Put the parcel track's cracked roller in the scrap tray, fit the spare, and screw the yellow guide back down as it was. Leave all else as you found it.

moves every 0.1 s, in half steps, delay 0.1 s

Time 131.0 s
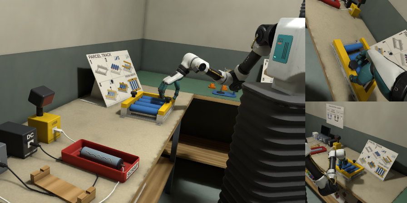C518 R532599570500600499405500469045t515517624i521578625m504576625r487575621l473580609e627575604

R554494415502498499500i500499500m500501500
R560496468
R531500533500498500500
R496500582500496500500i500501500
R468500598
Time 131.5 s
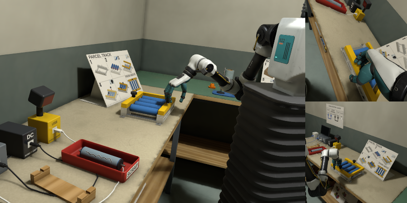C518 R539599561499600500406499466044t515517624i521576625m504577625r490583622l473580609e631584589

R457502577501500497500r498489500
R462504518m498488499r499489500
R472502451i498491500m499492499r500498500
R506496413500500500500i499493500m500498500
R552494409i500498500m500501500r500501500
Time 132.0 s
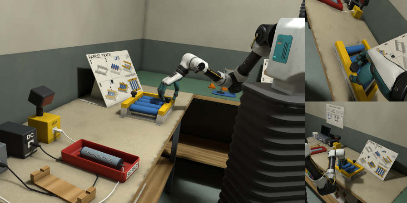C518 R531599567500600499406500465044t515517624i521577625m504575625r488576622l473580609e626577600

R565496456502496499500i500501500
R539498522
R498498573500496500500
R467500592
R452502584502500499500
